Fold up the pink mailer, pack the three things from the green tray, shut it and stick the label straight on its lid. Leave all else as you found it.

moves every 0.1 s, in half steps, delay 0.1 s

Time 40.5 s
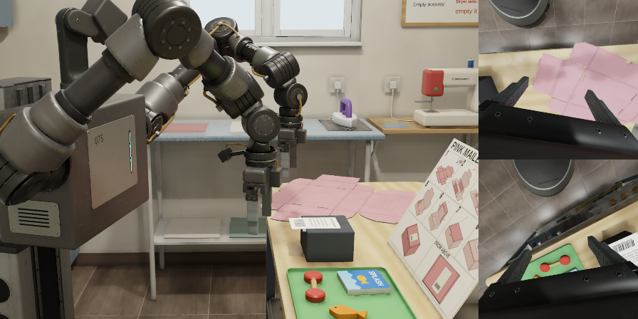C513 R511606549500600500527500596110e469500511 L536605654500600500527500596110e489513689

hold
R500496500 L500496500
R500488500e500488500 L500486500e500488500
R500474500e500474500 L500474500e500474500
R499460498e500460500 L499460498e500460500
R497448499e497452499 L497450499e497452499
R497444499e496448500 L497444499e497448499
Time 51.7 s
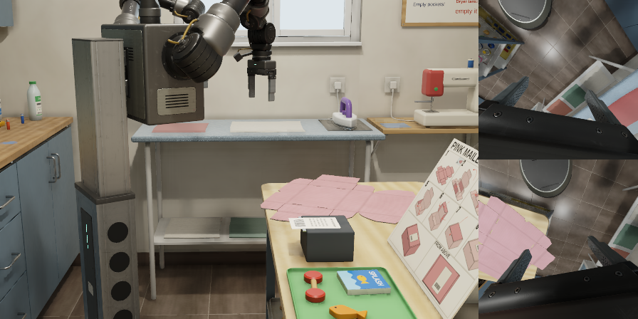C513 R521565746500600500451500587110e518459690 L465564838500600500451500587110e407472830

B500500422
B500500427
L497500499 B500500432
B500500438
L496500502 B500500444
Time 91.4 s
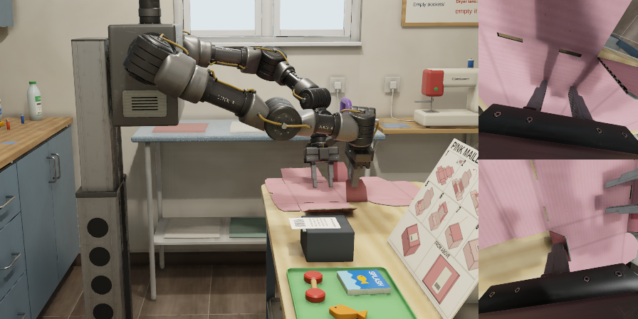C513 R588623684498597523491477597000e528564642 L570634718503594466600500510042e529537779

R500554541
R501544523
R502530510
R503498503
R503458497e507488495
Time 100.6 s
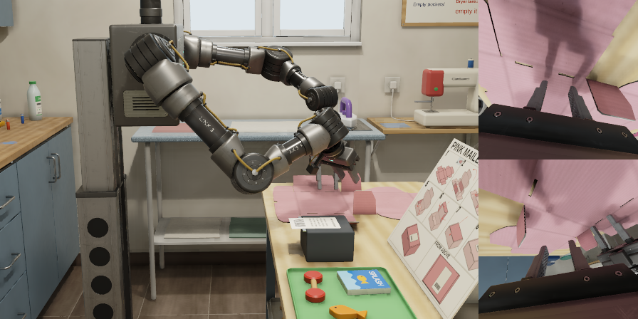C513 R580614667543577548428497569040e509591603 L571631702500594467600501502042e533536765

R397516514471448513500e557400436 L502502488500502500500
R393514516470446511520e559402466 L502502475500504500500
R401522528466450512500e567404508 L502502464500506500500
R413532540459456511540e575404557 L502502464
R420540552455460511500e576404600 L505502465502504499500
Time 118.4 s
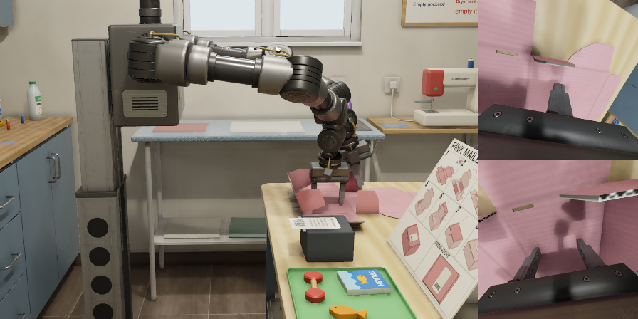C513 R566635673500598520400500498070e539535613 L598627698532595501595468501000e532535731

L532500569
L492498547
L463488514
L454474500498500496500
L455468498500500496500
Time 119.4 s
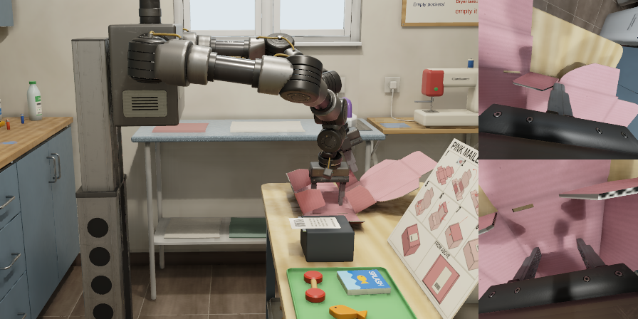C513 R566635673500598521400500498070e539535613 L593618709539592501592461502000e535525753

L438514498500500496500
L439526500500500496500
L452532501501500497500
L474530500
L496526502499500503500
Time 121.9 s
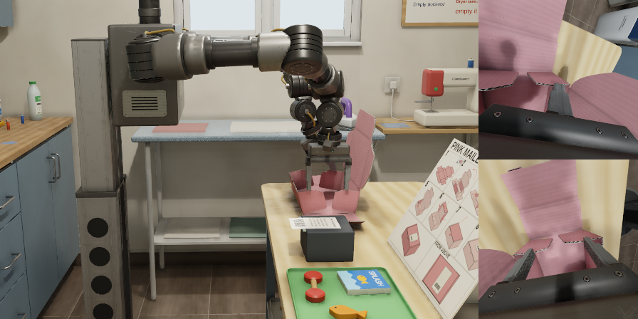C513 R563617652500600499400500496095e539517606 L577617708548588501588452501000e534524759

R513516494500500500494
R511518495500500500494
R509522496500500500494
R506526498499500503494
R506530498499500503494
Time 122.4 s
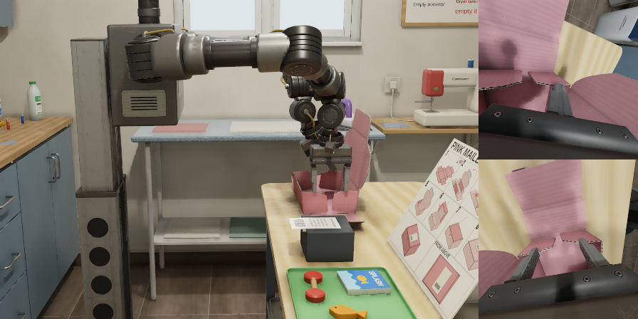C513 R565618651501600500400501495077e539518605 L576617708548588501588452501000e534524759

R504528498499500503494
R504526498499500503494
R504524498499500503494
R504522498499500503494
hold
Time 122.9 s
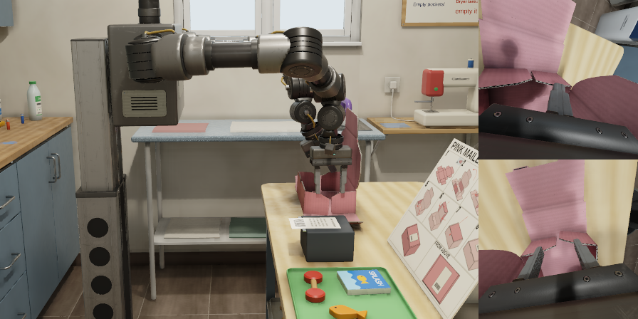C513 R565619651501600499400501496059e539519606 L576618708547588501588453501000e534525759

R506520498500500500496
L505488511
L498450529
L486430558
L474448590
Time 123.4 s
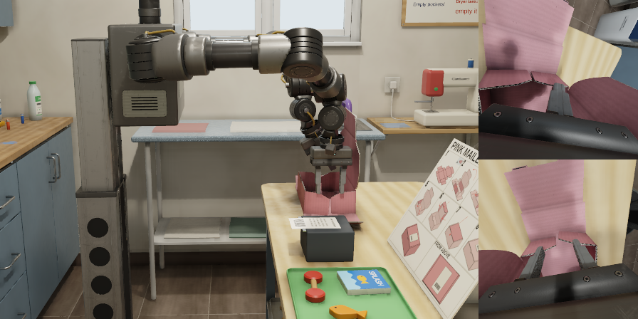C513 R565619651499600500400499496055e539519606 L576614710547588501588453501000e534522762

L468478608503512503500
L470496602505532507500e463480621
L475504589509554511500
L481506576512570512500
L486516567513580514500
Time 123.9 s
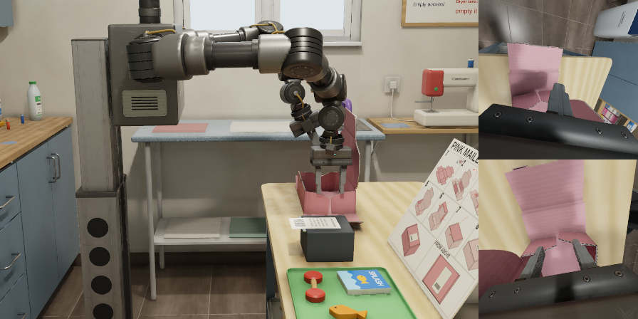C513 R565619651500600499400500496055e539519606 L569607732544589495588455484000e527514788

L490526563513584514500
L497542554513584514500e473506544
L504554544513584514500
L511564530513584514500
L515570520515584513500
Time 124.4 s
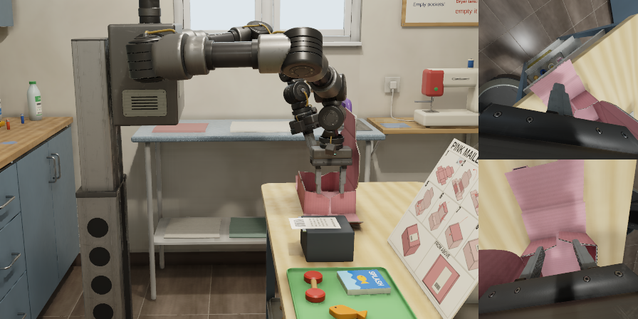C513 R565619651500600499400500496055e539519606 L566614747525595481561469427000e519515803

L518572512514584511500e532540449
L519572509514584511500e536550438
L514558507509566511500e529546446
L511534504505538507500e518528466
Le505512491
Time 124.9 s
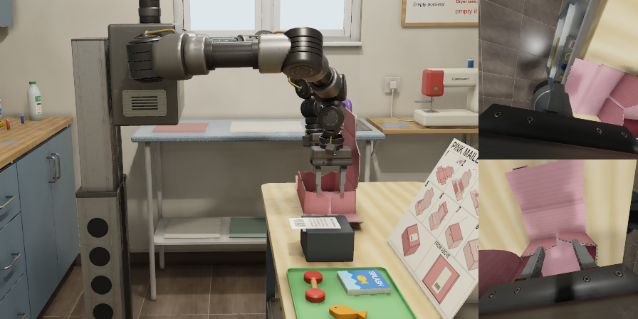C513 R565619651500600499400500496055e539519606 L569630750502598482504482402000e526525791

hold
L502502499
hold
R505520496500500500507 L504506498
L503520497494498501500
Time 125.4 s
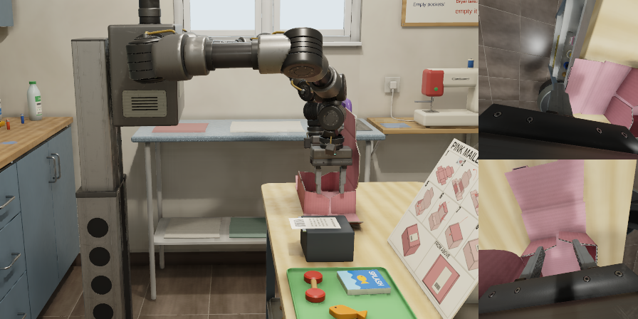C513 R565619651500600499400500496055e539519606 L569631750501598482499482402000e526526790

L503536492487498501500
L503534488483498501500
L505520482487500499500
R503522497 L505504482490500498500
L504494483494500496500
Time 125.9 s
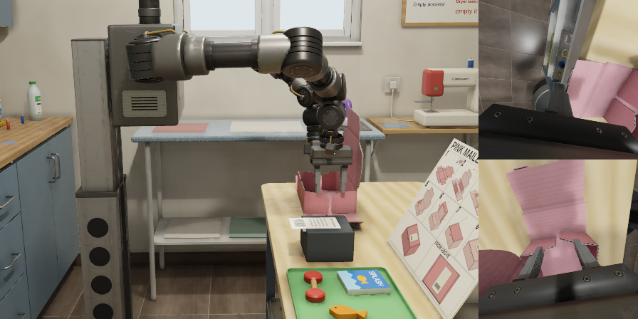C513 R565619651501600499400501495059e539519606 L569636749501596474500474404000e525532792

L504486485493498494500
L503482481494498492500
L503476477492496491500
L504474470490496491510
L505472465489496490507
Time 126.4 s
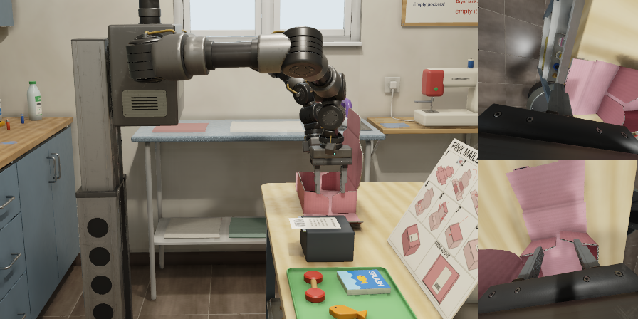C513 R565619651501600499400501495059e539519606 L569632746507595469500469405000e522530797

L503472462488496488514
L504472463488496488500
L504470468487494486533
L504470468480492485500
R503522497 L503472466473490483538
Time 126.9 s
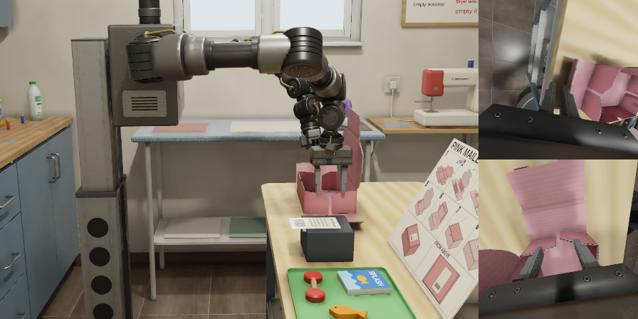C513 R565619651501600499400501495059e539519606 L569624739518590461499460408020e519529803

L503480462467490484500
L503492457464490483529
L503508457464490483500e466558528
L504522459462488484508e470566517
L504530459463488485500e473574507
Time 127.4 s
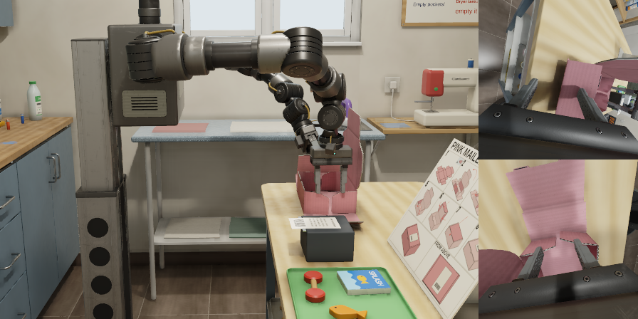C513 R565619651501600499400501495060e539519606 L569620730534574442500439421077e510537812

L503532462466486486500
L503522472477492492500
hold
hold
L504506498500500500500
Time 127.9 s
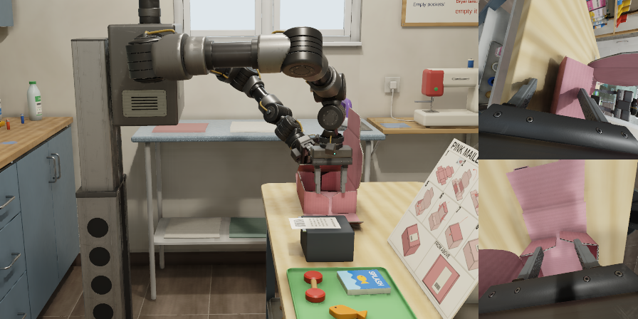C513 R565619651501600499400501495060e539519606 L569624724546556431500422437079e505551813

hold
L504506498
hold
R503522497501502502506 L505506491498500501491
L505508481490502502500
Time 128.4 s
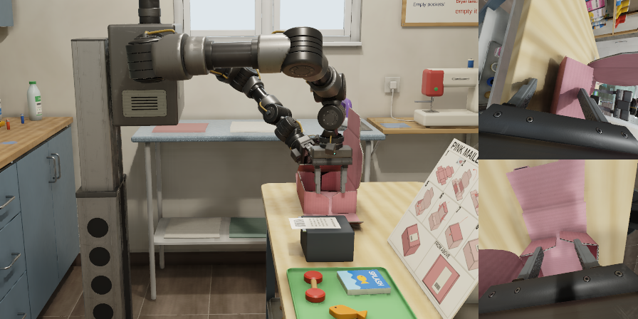C513 R565619651501600499400501495060e539519606 L569624724546555431500422438079e505551814

L505502472487502501483
R503524497499500503500 L504490470
L504478470502500499493
L505472467512500502500
L505474465522500501500
